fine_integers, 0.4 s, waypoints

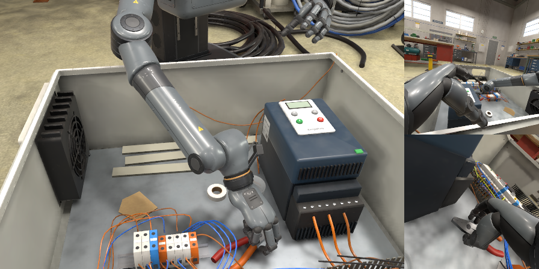R 695 -329 16, 1 -1 -100, 100 -5 1, 39, tips 17 23 123, 26 78 125, 6 77 124, -13 40 66. L 437 17 341, -5 -83 -56, -86 33 -40, 96, tips 17 13 122, 29 -106 123, 6 -107 125, -18 -107 121. Camera 1003 -713 664, -64 47 -60, 59 80 0
69470,-32874,1592,22729,21556,36,3852,1750,2257,12284,2639,7816,12453,560,7702,12371,-1310,3997,6559,43662,1699,34128,11601,-21067,10729,9600,1684,1261,12197,2906,-10595,12350,560,-10686,12460,-1800,-10704,12098

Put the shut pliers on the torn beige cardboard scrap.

69297,-32982,1300,22735,21547,-13,3711,1713,1816,12399,2621,7124,12459,560,7047,12447,-1309,3992,6696,43689,1691,34111,11605,-21064,10722,9600,1683,1261,12197,2905,-10594,12350,560,-10685,12460,-1800,-10705,12098
